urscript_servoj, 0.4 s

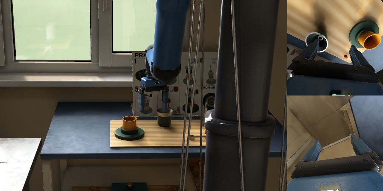R joints 14 27 78 0 -105 -14, 579 -343 970, 0 0 -100, 0 100 0, 94. L joints 18 16 76 0 -92 21, 512 361 865, -1 1 -100, -63 78 1, 94. Torso joints 789. Base. Camera -1302 -18 1513, 93 21 -31, 23 -97 2
servoj([0.2495, 0.4721, 1.3608, -0.0007, -1.8327, -0.2496]) # right
rq_move(0) # right
servoj([0.3215, 0.2848, 1.3187, -0.0064, -1.6060, 0.3622]) # left
rq_move(0) # left
set_torso([0.789])
set_base([0.000, 0.000, 0.0000])

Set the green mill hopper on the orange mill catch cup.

servoj([0.2494, 0.4711, 1.3629, -0.0003, -1.8339, -0.2494]) # right
servoj([0.2184, 0.3963, 1.1363, -0.0011, -1.5320, 0.4791]) # left
